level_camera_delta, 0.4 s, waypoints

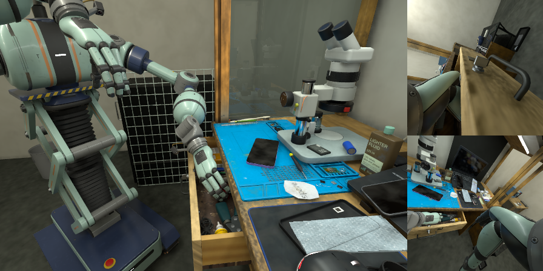R -205 82 446, 0 100 0, 77 0 -64, 96, tips 15 -12 123, 21 106 124, 4 106 125, -13 107 122. L 39 410 498, 57 82 -9, -1 11 99, 46, tips 15 -16 124, 21 -79 126, 4 -76 125, -12 -71 122. Camera 428, -1 41 91, 100 3 0

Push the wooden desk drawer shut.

L501500500500500499512t499506500i500494500m500492500r500487500
